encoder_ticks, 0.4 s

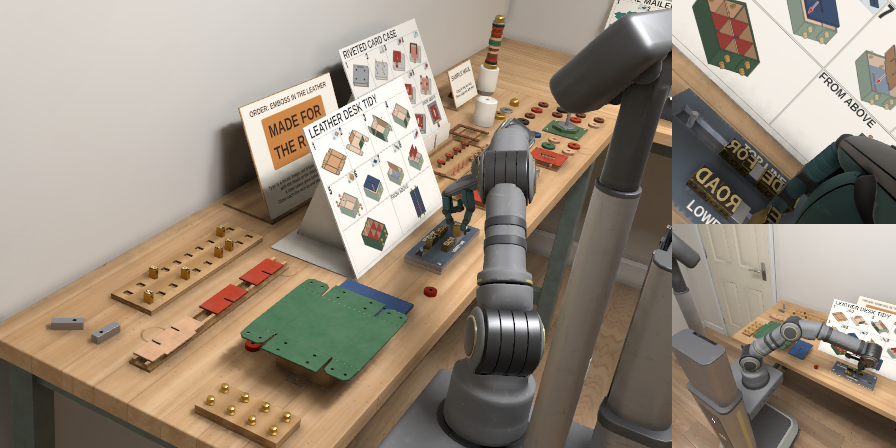R joints 58 40 -20 66 40 73 -80, 303 -447 54, -19 7 -98, 98 -4 -19, 3, tips 13 27 104, 13 49 105, 6 38 53. Torso joints 403. Base. Camera -196 1185 887, 38 -80 -46, -87 -48 12
2704,2506,1823,2803,2505,2876,1137,3,13,27,104,13,49,105,6,38,53,403,0,0,2048

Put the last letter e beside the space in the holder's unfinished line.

2700,2515,1827,2816,2508,2851,1129,0,15,38,101,15,38,101,6,37,53,403,0,0,2048
